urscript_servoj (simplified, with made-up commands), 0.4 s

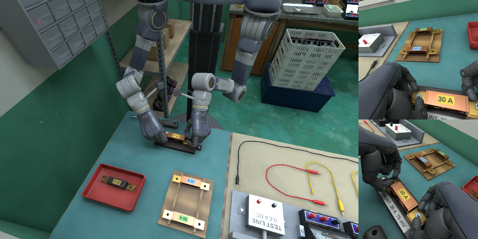R joints 42 30 -58 101 50 -79 4, 459 -60 35, -20 32 -93, 85 52 0, 5, tips 18 33 107, 18 61 108, 7 43 72, -10 40 63, -22 40 57. L joints -24 12 -10 111 -23 -88 67, 463 38 36, 19 -32 -93, -85 -52 0, 4, tips 18 -33 107, 18 -61 108, 6 -43 74, -10 -40 65, -22 -39 59. Torso joints 521. Base. Camera 847 106 633, -62 -17 -77, -25 97 0
right: servoj([0.7325, 0.5286, -1.0129, 1.7687, 0.8722, -1.3770, 0.0715])
right: rq_move(243)
right: set_thumb([0.018, 0.033, 0.107])
right: set_index([0.018, 0.061, 0.108])
right: set_middle([0.007, 0.043, 0.072])
right: set_ring([-0.010, 0.040, 0.063])
right: set_little([-0.022, 0.040, 0.057])
left: servoj([-0.4156, 0.2069, -0.1770, 1.9415, -0.4032, -1.5432, 1.1615])
left: rq_move(244)
left: set_thumb([0.018, -0.033, 0.107])
left: set_index([0.018, -0.061, 0.108])
left: set_middle([0.006, -0.043, 0.074])
left: set_ring([-0.010, -0.040, 0.065])
left: set_little([-0.022, -0.039, 0.059])
set_torso([0.521])
set_base([0.000, 0.000, 0.0000])

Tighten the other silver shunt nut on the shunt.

right: servoj([0.7307, 0.5271, -1.0121, 1.7657, 0.8666, -1.3730, 0.0776])
right: rq_move(255)
right: set_thumb([0.017, 0.033, 0.106])
right: set_index([0.019, 0.053, 0.108])
right: set_middle([0.006, 0.043, 0.074])
right: set_ring([-0.010, 0.040, 0.066])
right: set_little([-0.021, 0.039, 0.060])
left: servoj([-0.4110, 0.2026, -0.1752, 1.9428, -0.3935, -1.5348, 1.1474])
left: rq_move(255)
left: set_thumb([0.017, -0.033, 0.106])
left: set_index([0.018, -0.054, 0.108])
left: set_ring([-0.010, -0.040, 0.066])
set_base([0.000, 0.000, -0.0001])
